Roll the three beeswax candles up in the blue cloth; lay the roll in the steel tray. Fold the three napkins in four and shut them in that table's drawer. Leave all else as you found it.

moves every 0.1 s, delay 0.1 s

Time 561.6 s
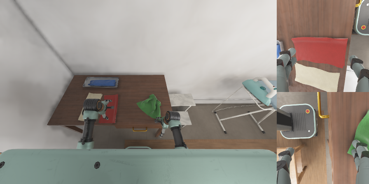C554 R543702304481598498500502600126t500425645i512574647m488574646e554630227 L441669328506595530495530405126t500574645i512428647m488427647e436631234 E500555

L517513507495506495500m500499500
L518514507495506496500
L519514508495506496500
L519514508495507495500
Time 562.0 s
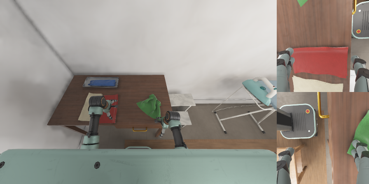C554 R543702304481598498500502600126t500425645i512574647m488574646e554630227 L449674332514597522487523404126t500575646i512426647m488426647e441631242 E500555

L520513507494507494500
L521513507494507495500
L521513508494508495500
L521513507494508495500
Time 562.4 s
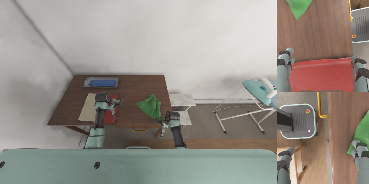C554 R543702304481598498500502600126t500425645i512574647m488574646e554630227 L459680335523597511478516404126t500575645i512426647m488426647e445630251 E500555

L521512507494507494500
Rm500499501 L521511506495507494500
L521510506495507495500
L520510506495507496500
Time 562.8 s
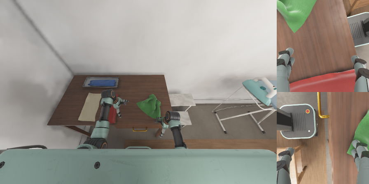C554 R543702304481598498500502600126t500425645i512574647m488574647e554630227 L470685338532595497467509406126t500575645i512426647m488426647e448627261 E500555

L519509506495507495500
L519508505495506495500
L517508505495506496500
L515507505496506496500
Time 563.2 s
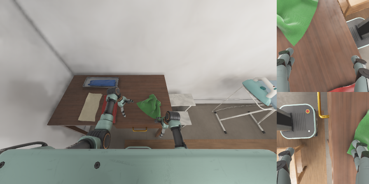C554 R543702304481598498500502600126t500425645i512574647m488574647e554630227 L479689341537592486458503409126t500575645i512426647m488426647e451623271 E500555

L515506504496505496500
L513505503496505496500
L511505503497504497500
Rm500500499 L509504503497503498500
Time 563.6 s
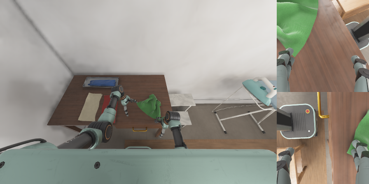C554 R543702304481598498500502600126t500425645i512574647m488574647e554630227 L485691342541588478452501412126t500575645i512426647m488426647e452618279 E500555

L505503502498502498500
L501501501500501499500
hold
hold
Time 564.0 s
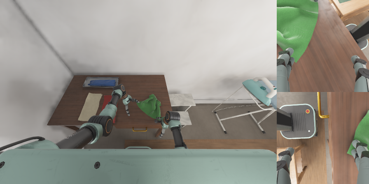C554 R543702303481598498500502600126t500425645i512574647m488574646e553630227 L487691343542587476450500413126t500575645i512426647m488426647e452616282 E500555

Rm500500501
hold
Rm500499501
L498501499
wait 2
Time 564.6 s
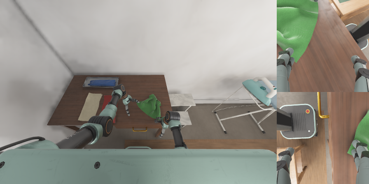C554 R543702304481598498500502600126t500425645i512574647m488574647e554630227 L486692343542588476450500413126t500575645i512426647m488426647e452617282 E500555

L499501500
hold
L500502500
L501505500
L502508501
L503510501
